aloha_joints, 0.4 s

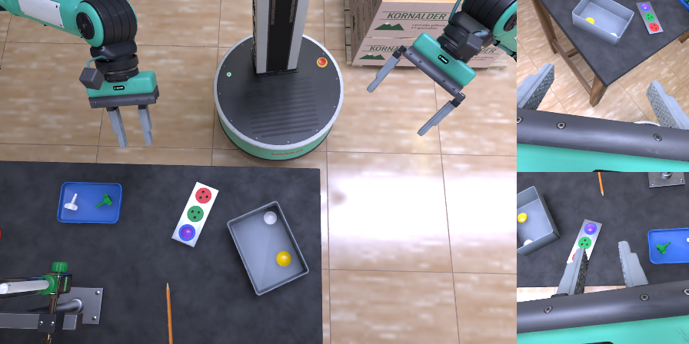R joints 7 79 12 141 -119 82 50, 480 -395 256, 71 -5 -70, -5 -100 1, 37. L joints 57 39 -34 133 -109 86 21, 499 96 291, 46 -60 -65, -80 -60 0, 110. Torso joints 630. Camera 742 -201 933, -24 4 -97, 14 99 0
[1.001, 0.688, -0.587, 2.325, -1.897, 1.502, 0.375, 1.00, 0.124, 1.387, 0.205, 2.455, -2.070, 1.427, 0.878, 0.34, 0.630]

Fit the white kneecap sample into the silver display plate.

[0.999, 0.688, -0.587, 2.323, -1.897, 1.501, 0.373, 1.00, 0.574, 1.387, -0.293, 2.433, -2.100, 1.468, 0.994, 0.34, 0.630]
